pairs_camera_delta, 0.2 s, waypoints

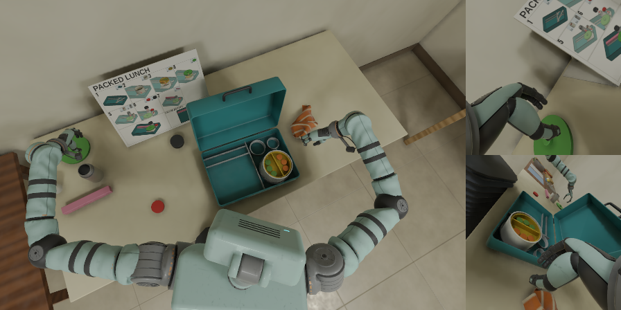R 315 -46 994, -5 32 95, -100 -8 -2, 24, tips 13 21 105, 17 57 106, 3 58 105. L -602 -48 960, -6 25 97, 15 96 -24, 43, tips 13 -11 105, 18 -67 105, 3 -68 105. Base. Camera 1823, 5 -32 -95

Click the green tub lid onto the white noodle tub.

R: rotation rx=+0.0 ry=+0.2 rz=+0.3 grip=+1 thumb thumb_x=+0 thumb_y=+0 thumb_z=+0 index index_x=+0 index_y=+0 index_z=+0 middle middle_x=+0 middle_y=+0 middle_z=+0 | L: position x=-82 y=+0 z=+33 rotation rx=-2.9 ry=-3.3 rz=-13.3 thumb thumb_x=+0 thumb_y=-1 thumb_z=+0 index index_x=+0 index_y=+1 index_z=+0 middle middle_x=+0 middle_y=+1 middle_z=+0 | base forward=+0 left=+0 turn_left=+0.0
